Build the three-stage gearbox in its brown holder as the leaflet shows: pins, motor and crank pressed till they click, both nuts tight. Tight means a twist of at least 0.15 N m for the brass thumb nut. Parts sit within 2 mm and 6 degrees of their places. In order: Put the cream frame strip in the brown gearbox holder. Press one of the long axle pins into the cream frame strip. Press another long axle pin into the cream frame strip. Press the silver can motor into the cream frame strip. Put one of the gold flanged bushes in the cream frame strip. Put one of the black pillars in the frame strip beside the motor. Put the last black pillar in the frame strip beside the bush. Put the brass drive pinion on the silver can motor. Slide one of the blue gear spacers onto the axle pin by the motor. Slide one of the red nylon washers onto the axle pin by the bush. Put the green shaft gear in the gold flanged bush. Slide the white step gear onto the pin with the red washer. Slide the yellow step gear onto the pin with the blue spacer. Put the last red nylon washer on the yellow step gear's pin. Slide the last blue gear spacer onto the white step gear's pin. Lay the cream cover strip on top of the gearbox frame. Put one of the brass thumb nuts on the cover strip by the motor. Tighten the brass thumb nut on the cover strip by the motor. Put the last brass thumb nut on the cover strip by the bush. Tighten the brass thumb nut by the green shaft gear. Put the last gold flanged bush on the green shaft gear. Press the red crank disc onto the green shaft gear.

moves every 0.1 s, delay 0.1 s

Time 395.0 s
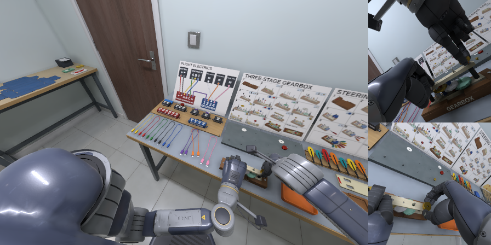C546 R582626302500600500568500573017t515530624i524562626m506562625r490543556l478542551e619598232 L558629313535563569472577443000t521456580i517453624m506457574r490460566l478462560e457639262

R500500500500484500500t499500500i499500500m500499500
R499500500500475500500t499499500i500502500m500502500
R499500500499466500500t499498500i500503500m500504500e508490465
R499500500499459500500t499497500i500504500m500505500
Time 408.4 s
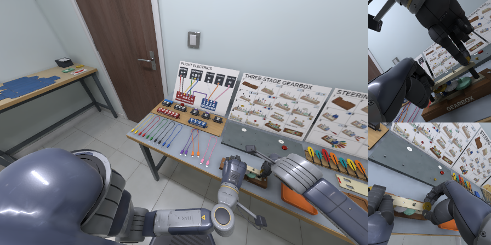C546 R582626302500600500568500573017t515530624i524561626m506562625r490542556l478542551e619598232 L558629312535563569472577443000t521456580i517453624m506457574r490460566l478462560e457639261

hold
hold
R500499500500492500500t502507498i499495498m500497499e504494492
R500499500500484500500t500501500i500499500m500499500
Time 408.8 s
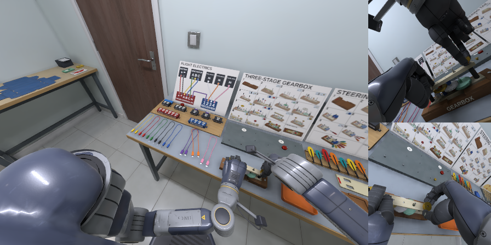C546 R582626302500600500565500576017t515530624i524561626m506562625r490542556l478542551e619597230 L558629312535563569472577443000t521456580i517453624m506457574r490460566l478462560e457639261

R500500499500475500500t500499500i500501500m500501500
R499500500500466500500t499498500i500503500m500503500
R499500500500458500500t499497500i500503500m500505500e506488460
R499500500500454500500t499494500i500508500m500507500r500499501l500499501
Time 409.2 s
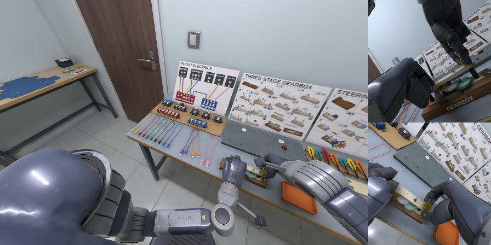C546 R582626302501600499522501598023t516527625i524565626m506565625r490542556l478542551e622593216 L558629313535563569472577443000t521456580i517453624m506457574r490460566l478462560e457639262

R498499500500454501500t499496500i499507499m500505500r500497503l500500503e511465474
R498499500501455501500t500499500i499504499r500499506l500499504e514447485
R500499501501457501500i500500499r500499505l501498506e510458496
R500498501501459501500i500499500r500500504
